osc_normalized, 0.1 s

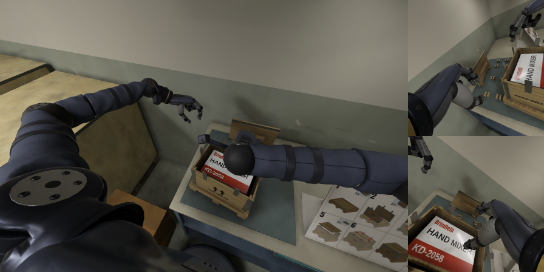R 469 94 289, 24 7 -97, 97 2 25, 84, tips 15 -3 125, 23 96 126, 6 96 126, -10 40 66, -21 39 60. L 549 335 274, 2 -39 -92, -72 63 -29, 33, tips 15 -23 124, 24 -71 125, 6 -71 125, -10 -40 66, -22 -39 60. Base. Camera 119 39 734, 58 33 -74, 49 -87 0

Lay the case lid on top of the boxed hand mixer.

[0.036, -0.030, 0.065, 0.024, -0.105, 0.013, -0.61, 0.000, 0.012, 0.000, 0.000, 0.000, 0.000, 0.000, -0.011, 0.000, 0.000, 0.000, 0.000, 0.000, 0.000, 0.000, 0.100, -0.111, -0.021, -0.009, 0.042, 0.105, 0.30, 0.000, 0.000, 0.000, 0.000, 0.000, 0.000, 0.000, 0.000, 0.000, 0.000, 0.000, 0.000, 0.000, 0.000, 0.000, 0.000, 0.000, 0.000]
